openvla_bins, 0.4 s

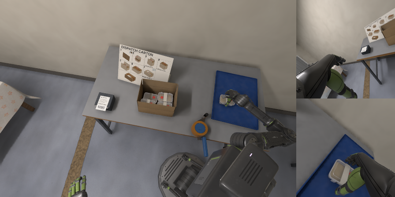R 607 5 1240, 0 43 90, 26 -87 42, 90, tips 15 -5 124, 21 99 126, 4 99 125, -12 99 121, -28 100 105. L -282 424 745, -16 5 99, 36 93 1, 96, tips 15 13 123, 21 -105 124, 4 -106 125, -13 -107 122, -28 -104 102. Base. Camera 1977, 0 -43 -90

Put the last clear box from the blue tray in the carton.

129 130 134 128 128 128 149 127 141 128 128 115 128 128 114 128 128 114 128 128 116 132 128 128 128 128 128 128 255 128 128 128 128 128 128 128 128 128 128 128 128 128 128 128 128 128 128
